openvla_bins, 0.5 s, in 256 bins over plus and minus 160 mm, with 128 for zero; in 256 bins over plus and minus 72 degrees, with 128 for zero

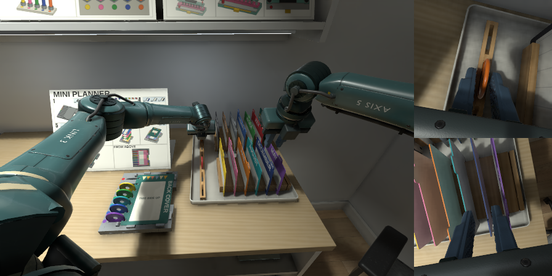R 190 13 508, -1 58 82, 100 -3 2, 23. L -25 -10 800, -2 32 95, 100 -2 3, 19. Base. Head 28 35. Camera 489, 0 -82 -57

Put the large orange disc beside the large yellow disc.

128 128 128 128 128 128 52 128 128 128 128 128 128 0 128 128 128 128 128
